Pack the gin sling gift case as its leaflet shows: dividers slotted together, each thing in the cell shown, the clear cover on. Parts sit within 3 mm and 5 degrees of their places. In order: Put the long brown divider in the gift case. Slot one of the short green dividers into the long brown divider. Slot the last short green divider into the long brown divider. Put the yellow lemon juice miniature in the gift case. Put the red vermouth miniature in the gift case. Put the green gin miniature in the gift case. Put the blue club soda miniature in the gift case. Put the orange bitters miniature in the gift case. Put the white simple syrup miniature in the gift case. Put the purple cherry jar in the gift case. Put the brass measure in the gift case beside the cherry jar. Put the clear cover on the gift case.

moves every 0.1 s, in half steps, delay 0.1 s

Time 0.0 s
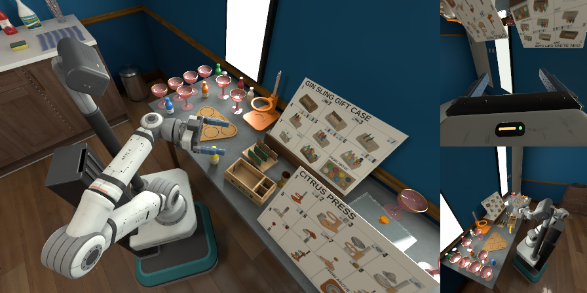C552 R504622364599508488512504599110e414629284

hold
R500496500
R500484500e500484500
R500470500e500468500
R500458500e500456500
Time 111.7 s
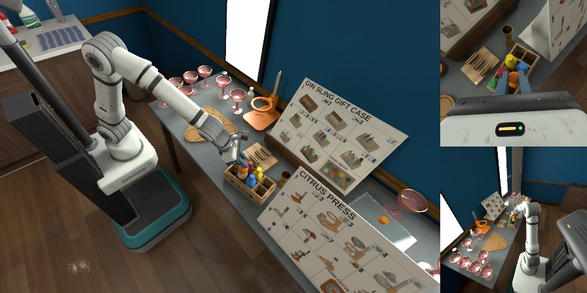C552 R526670369558581493489500401020e416575404

R500508502
R500510500
R500510500
R498510500
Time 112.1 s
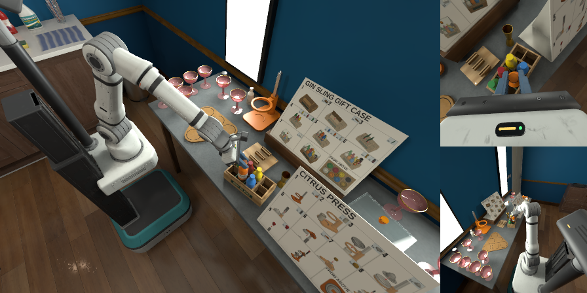C552 R526671370559580493489500401020e417576403

R498510500
R500510500
R500510500
R500510500
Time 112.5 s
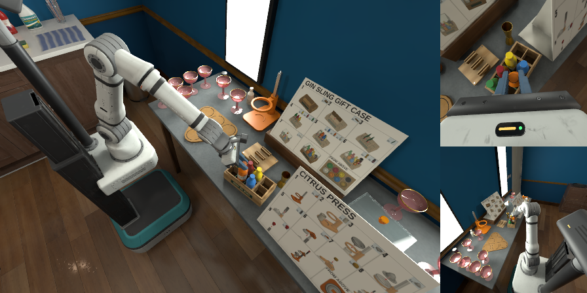C552 R526674369559580493489500401020e418576403

R500510500
R500510500
R500510500
R500510500
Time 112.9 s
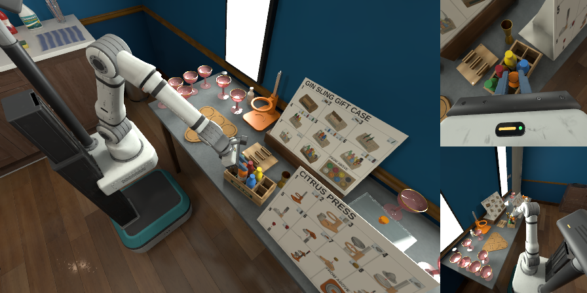C552 R526676369559580493489500401020e419577403

R500510500
R500510500
R498510500
R498510500
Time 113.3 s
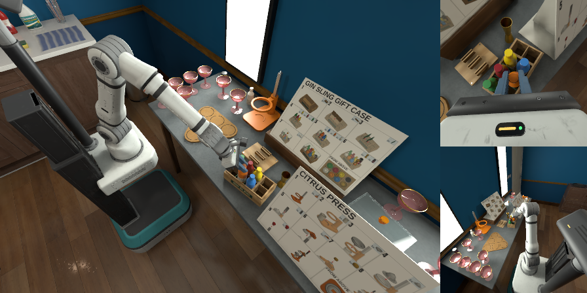C552 R526678370559580493489500401020e420577402

R500510500
R500510500
R500510500
R500510500
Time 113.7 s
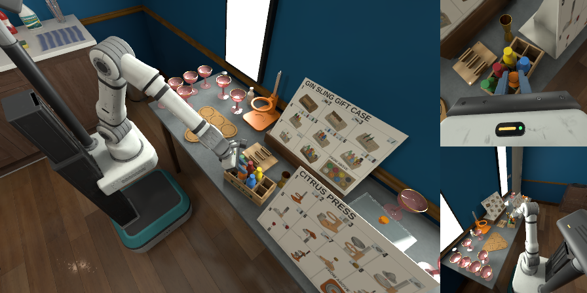C552 R526681369559580493489500401020e421578402

R500510500
R500510500
R498510500
R498510500
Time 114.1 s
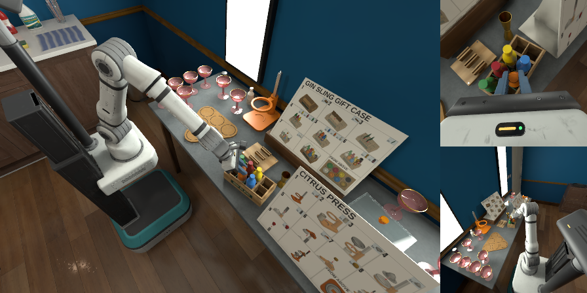C552 R526683369559580493489500401020e423579401

R500506500
R500504500
hold
hold
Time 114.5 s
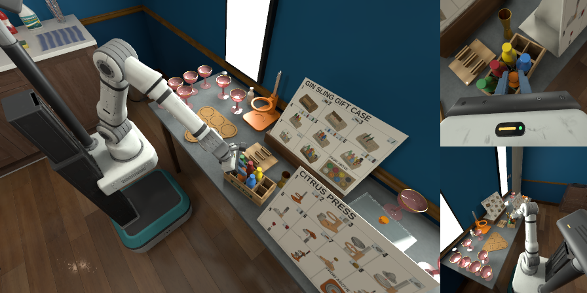C552 R526685369559580493489500401020e423579401

hold
R500500500500500500515
R500500500500500500508
hold
hold
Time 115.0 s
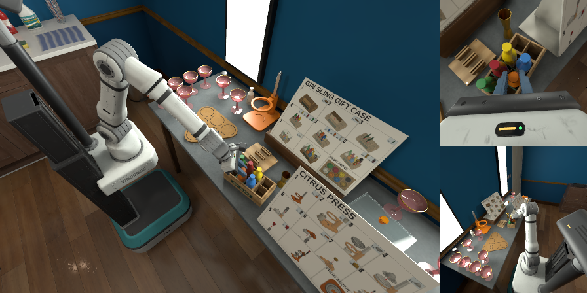C552 R526685369559580493489500401027e424579401

R498486502
R492462502
R491438510
R495420522
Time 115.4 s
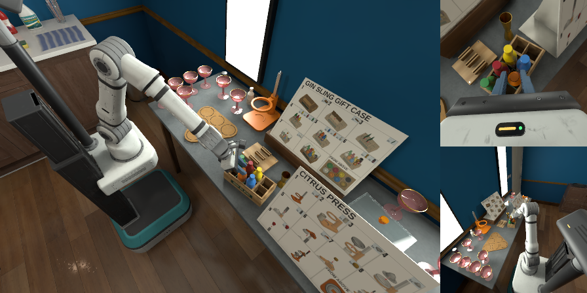C552 R525680370559580493489500401028e421578402

R501432550500496500500
R505464584500494498500
R510492607500494498510
R514502615500494500500
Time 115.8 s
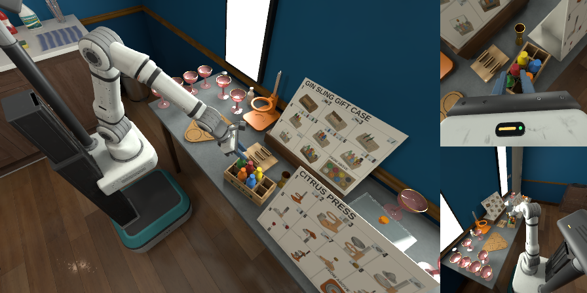C552 R525669383560580495491500400028e414574408

R512500617502494500500
R512500617502494500500
R512500615500492498500
R512500615500492498500
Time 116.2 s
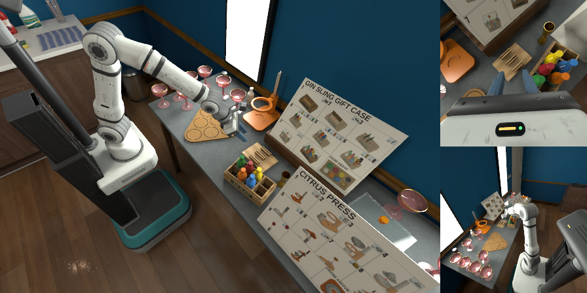C552 R528669407560580497496500400038e413573415

R512500617502494498500
R514498617502494500500
R512500617500494500500
R512500615500494498500
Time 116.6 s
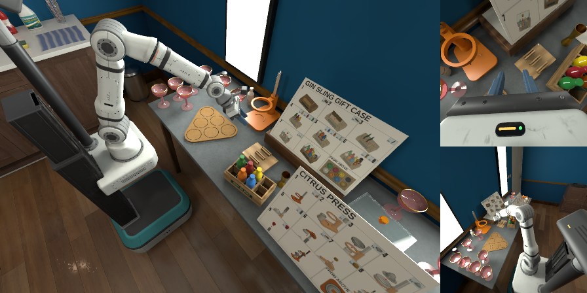C552 R531669432561579500501500400038e415574421

R512500615500492498500
R512500615502492498500
R512502617502494500500
R512504617500494500500
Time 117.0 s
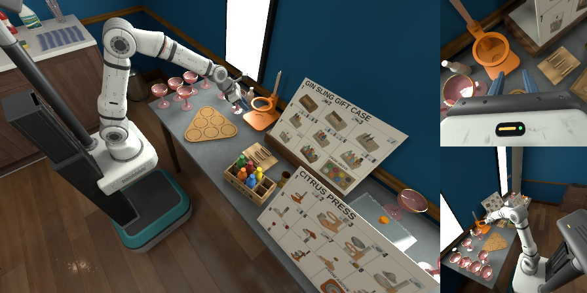C552 R533669456562579503505500400038e419576429

R512506615500492498500
R512506615500492498500
R512506615502494498500
R512508615502494498500
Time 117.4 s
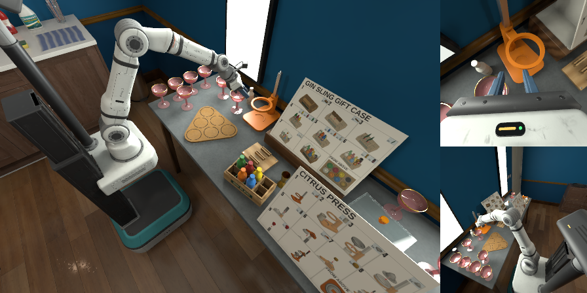C552 R536670481562578506510500401038e425580439

R512512611500492498500
R514514607500492500500
R517520585
R519526549
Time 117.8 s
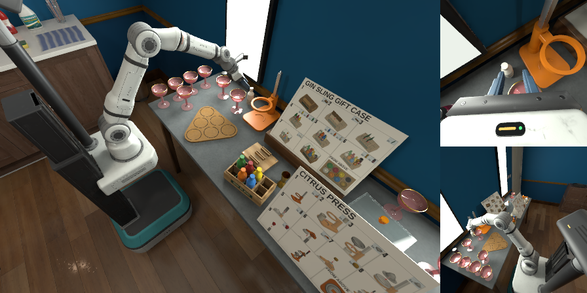C552 R539673504562578509515500401038e431587450

R515522519
R508512504500498498500
hold
hold
